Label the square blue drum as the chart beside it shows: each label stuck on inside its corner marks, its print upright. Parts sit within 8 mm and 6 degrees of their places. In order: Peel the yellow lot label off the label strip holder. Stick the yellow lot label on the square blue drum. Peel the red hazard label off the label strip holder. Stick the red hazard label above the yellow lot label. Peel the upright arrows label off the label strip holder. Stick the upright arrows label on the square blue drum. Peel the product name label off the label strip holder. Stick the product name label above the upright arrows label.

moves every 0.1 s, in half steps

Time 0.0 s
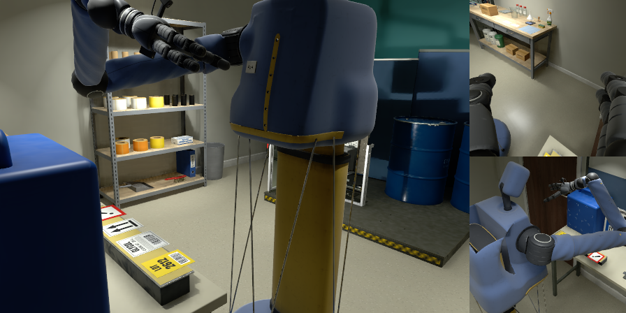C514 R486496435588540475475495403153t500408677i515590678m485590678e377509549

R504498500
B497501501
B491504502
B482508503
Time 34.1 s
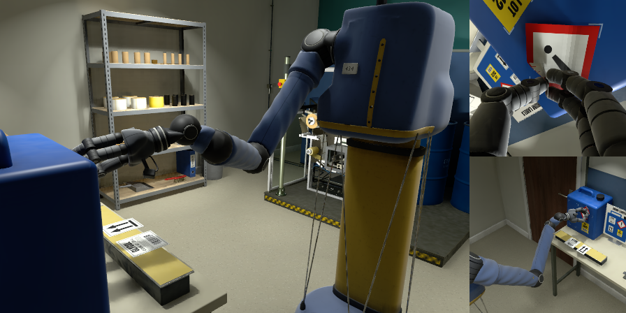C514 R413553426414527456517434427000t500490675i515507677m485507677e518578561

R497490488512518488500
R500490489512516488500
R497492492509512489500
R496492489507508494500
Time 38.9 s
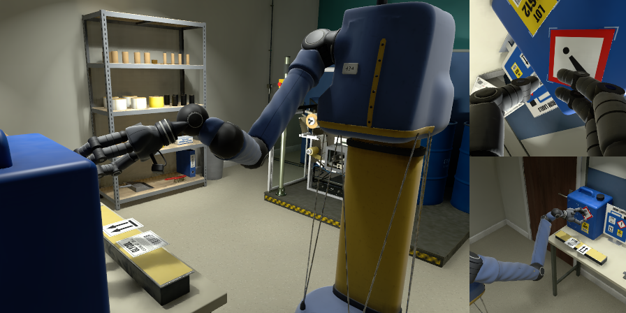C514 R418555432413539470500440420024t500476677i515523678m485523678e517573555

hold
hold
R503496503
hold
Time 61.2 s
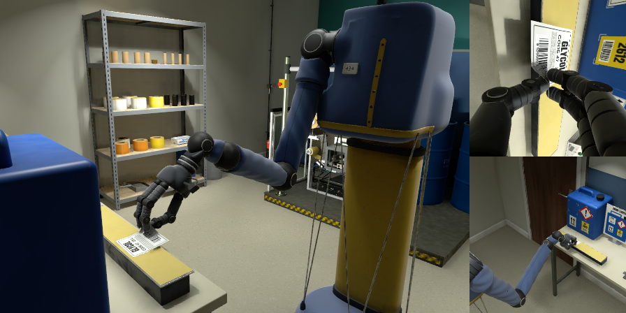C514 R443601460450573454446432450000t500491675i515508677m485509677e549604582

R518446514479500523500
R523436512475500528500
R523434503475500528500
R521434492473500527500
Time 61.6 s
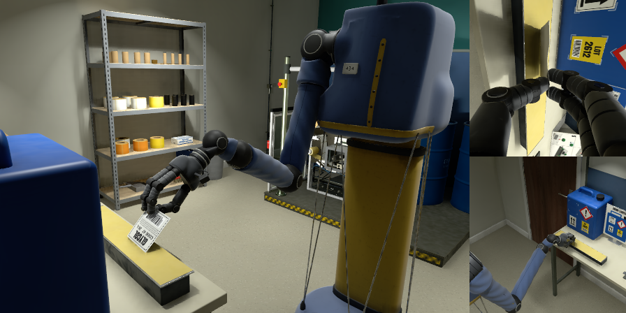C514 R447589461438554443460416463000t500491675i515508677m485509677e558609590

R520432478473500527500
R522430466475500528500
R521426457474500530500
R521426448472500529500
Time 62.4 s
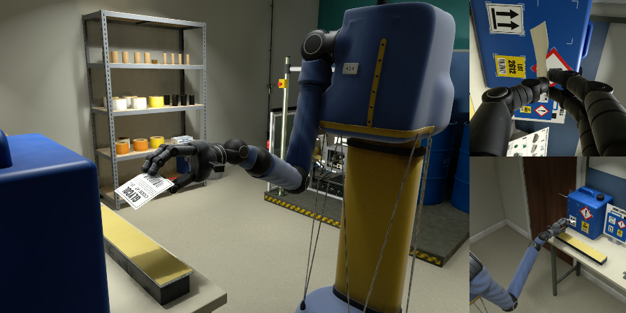C514 R453558441426502432499400499000t500491675i515508677m485509677e563608585

R506446431473500527500
R502450431474498530500
R498458429474498530500
R495464428473500527500
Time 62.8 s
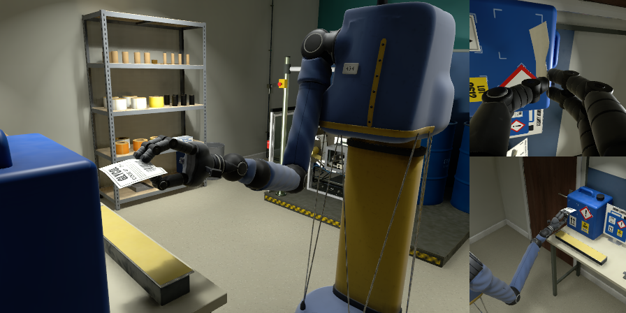C514 R452548425429474434519404518000t500491675i515508677m485509677e558604575

R495468432476500524500
R498480460486498516500
R501490487495498507500
hold
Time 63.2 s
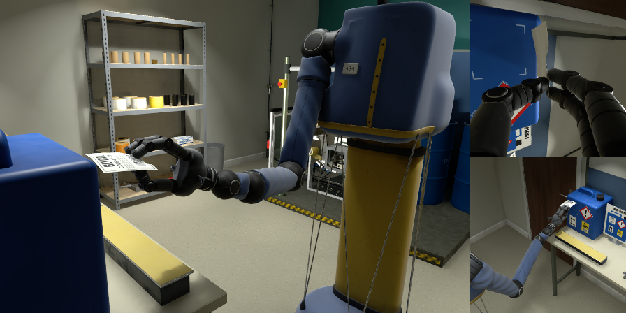C514 R451543416434458438531409529000t500491675i515508677m485509677e554599567

hold
R491502490
R481508479
R485516480504500495500t500520489i500487494
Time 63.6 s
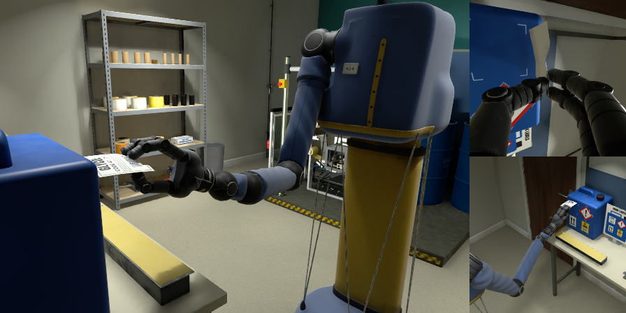C514 R449544414434458438531409529000t500491675i515508677m485509677e552598565

R492526488508500491500
R496530494516500483500
R498530495523500477500
R497528492527500473500i500485493
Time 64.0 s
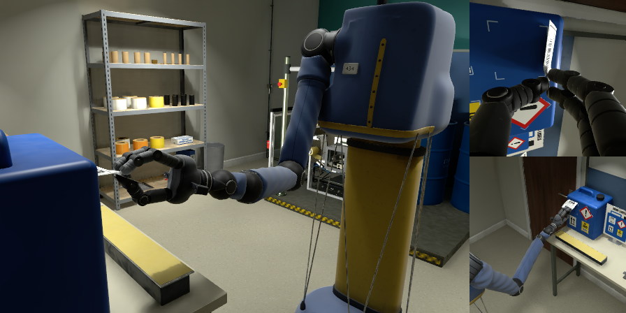C514 R446552412430473434520404519000t500492675i515509677m485509677e554598564

R491526490528500471500
R487516485527500473500t500519490
R486508483527500473500
R486500483528502471500
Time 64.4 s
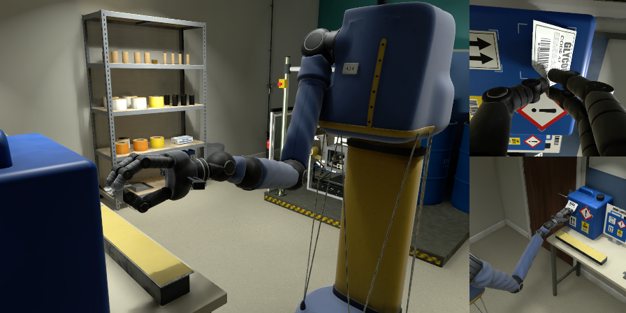C514 R443558408427502432499400499000t500492675i515509677m485508677e554595559

R485492485525502472500
R493492490517500481500
hold
hold
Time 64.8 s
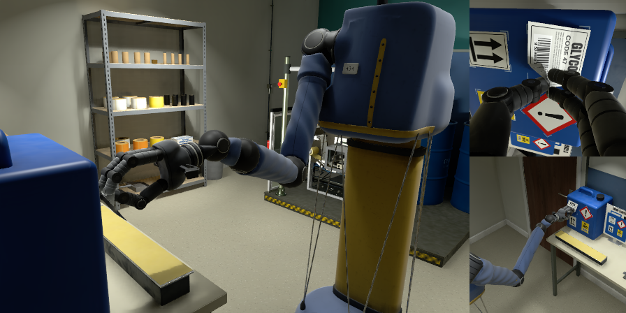C514 R441558406428520433485402486000t500492675i515509677m485508677e552590552

hold
R502496496503500497500
R499496493509500495500
R493496490510500493500
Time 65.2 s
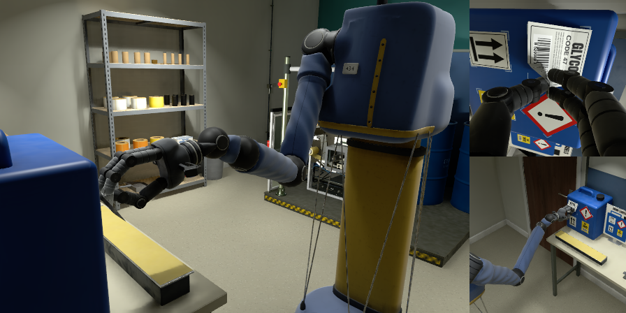C514 R440557406429523434483403484000t500492675i515509677m485508677e551588550

R490502487510500491500
R487502485512500488500
R485498485513502486500
R487496485515500485500
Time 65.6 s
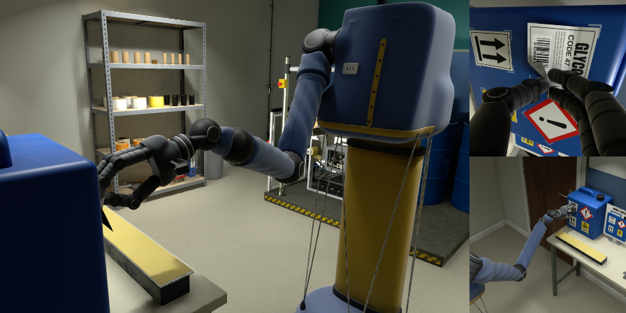C514 R437559403431535437475406476000t500492675i515509677m485508677e547582544

R490492487515500485500
R493490490516500483500
R497490492516500483500
R496490494512500488500
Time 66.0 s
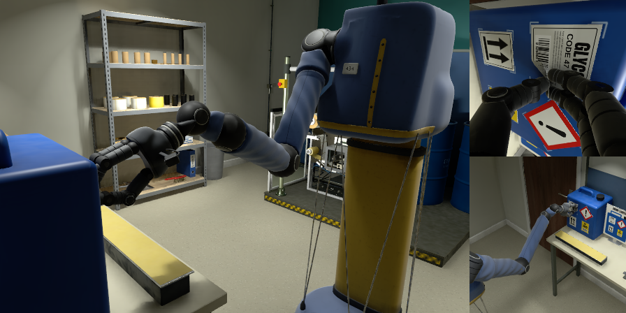C514 R435558400436550441464413465000t500492675i515509677m485508677e542574538

R495492491508500492500
R496494494504500495500
R498496495
hold
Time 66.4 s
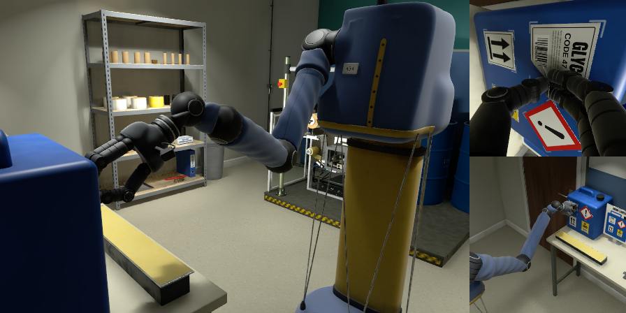C514 R434558400439555443461416462000t500491675i515508677m485508677e539571535

hold
R500500496t500510496i500493498m500492497
Rt500499500i500500501m500499500
R500502496501502498500t500498500i500502500m500501500
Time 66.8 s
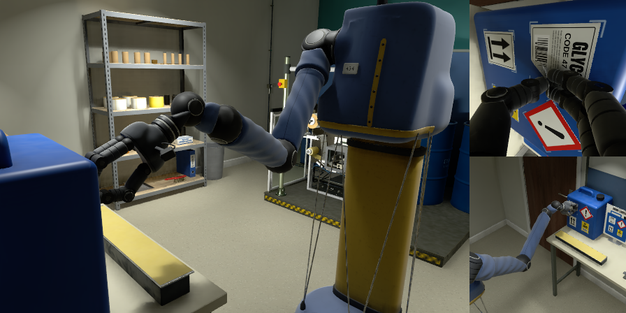C514 R434558400439555443461416462000t500490675i515508677m485508677e539571535

R500504496503502499500t500500499i500501500
R502506496503500499500t500499500i500502500m500502500
R501506498503500497500t500500501
R503504499503500497500t500492501i500509501m500509501
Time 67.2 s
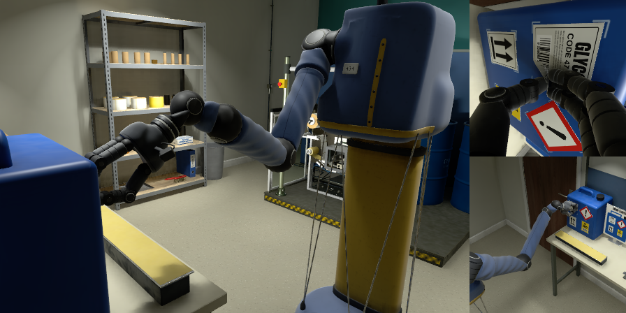C514 R434558400439557445459418460000t500490675i515510677m485510677e538570535

R503504499503500497500i500509501
R503504499t500486502i500514501m500514501
R503502499503500497500t500490501i500513502m500513502
R504502502t500487500i500518502m500518502
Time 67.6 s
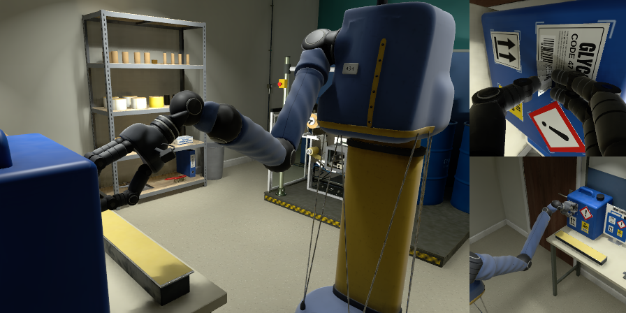C514 R435560401440559445458419459014t500479677i515515675m485515676e538569535

R504502502503500497500t500489500i500519503m500518503
R504502502t500486500i500523503m500522503
R505500502t500486500i500524504m500524504
R503498499t500494500i500525503m500524503
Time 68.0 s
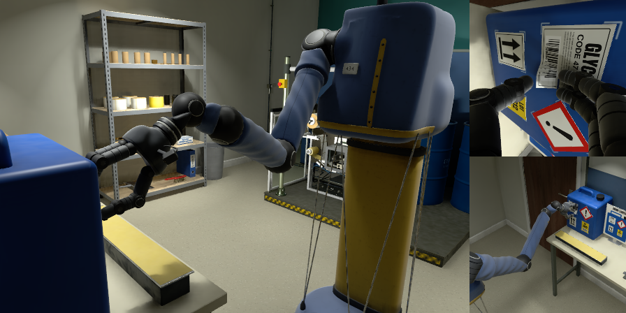C514 R436561402440559446457419459039t500465677i515526676m485526676e539571536

R499500497t500503500i500522503m500521503
R499512497t500505500
R498524495500500500500i500509503m500508503
R497534492t500505500i500501502m500501502
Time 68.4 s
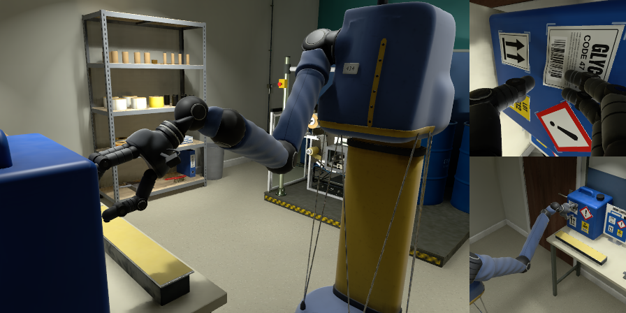C514 R437563402440558445458419460042t500469677i515534677m485533677e540572537

R495540487t500505500i500491501m500493501
R505528474t500501500i500500501m500501501
R522510464t500506498i500499500m500499500
R535494456t500514496i500497499m500496499
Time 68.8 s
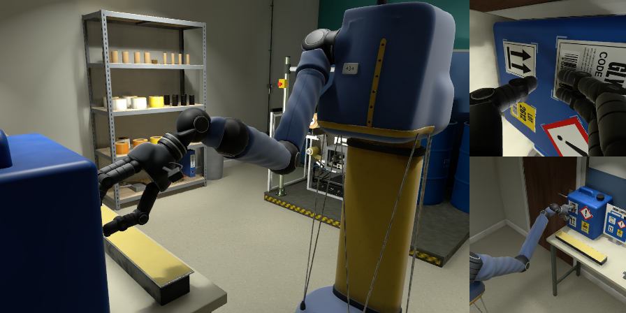C514 R440569397440559446457419459026t500475676i515523676m485523676e542572535

R535484454t500521493i500491498m500490498
R527466468t500520492i500490497m500489497
R515448487t500511496i500493499m500492498
R505436498t500484507i500506504m500507504
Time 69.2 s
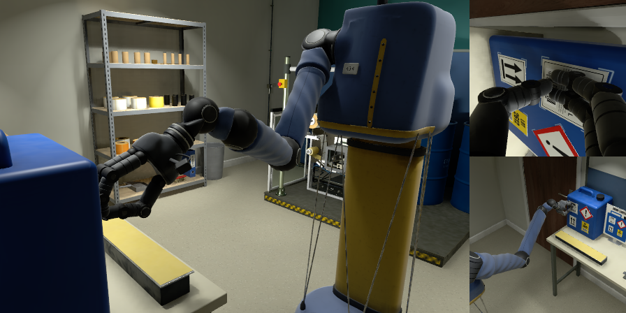C514 R444561391440559446457420459000t500495669i515513674m485512673e542567530

R500438504t500481508
R488456519
R473474532i500506502m500505502
R463492539m500505501
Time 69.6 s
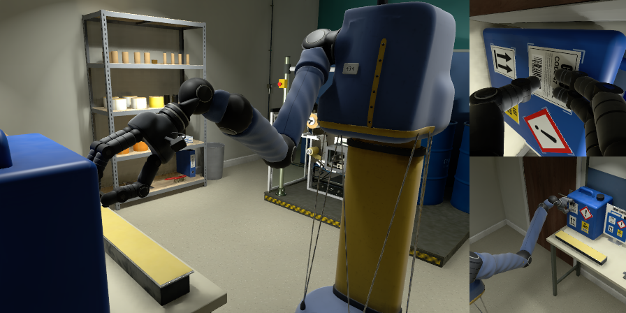C514 R440553396441560446457420459021t500477676i515520677m485519677e538565531

R462502538i500505501m500505501
R476502524i500506501m500506501
Ri500506502
Ri500506502m500506502
